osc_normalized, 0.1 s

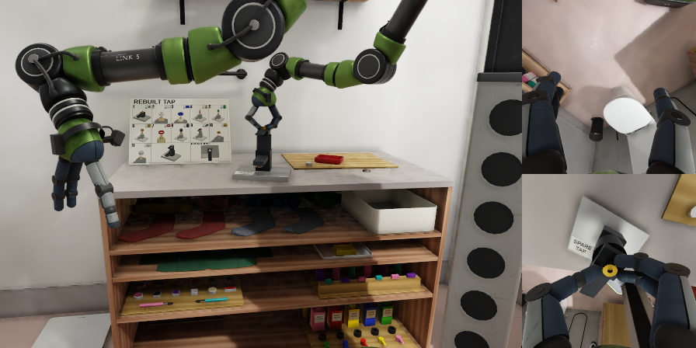R 632 -195 170, 0 -1 -100, -51 -86 1, 17, tips 0 -18 129, 12 15 130, -12 17 131. L 443 593 129, 0 0 -100, -100 0 0, 126, tips 0 75 145, 12 -74 147, -12 -74 147. Base. Camera -142 906 344, 56 -79 -24, -81 -58 1

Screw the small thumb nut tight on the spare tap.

[-0.004, -0.002, -0.001, 0.000, -0.001, 0.275, 0.69, 0.000, 0.000, 0.000, 0.000, 0.000, 0.000, 0.000, 0.000, 0.000, 0.002, 0.001, -0.001, 0.000, 0.000, 0.000, -1.00, 0.000, 0.000, 0.000, 0.000, 0.000, 0.000, 0.000, 0.000, 0.000, 0.000, 0.000, 0.000]
